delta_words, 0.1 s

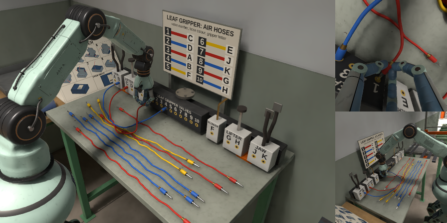R -115 693 1146, -2 100 -3, -79 0 62, 6, tips 0 -16 145, 7 6 143, -5 7 143. Base. Camera 752, 0 54 84, 100 0 0

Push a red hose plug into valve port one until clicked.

R right 4 away 4 tipaway 1 tipright 1 close 6t500513493i491493494m509491493 B500500500
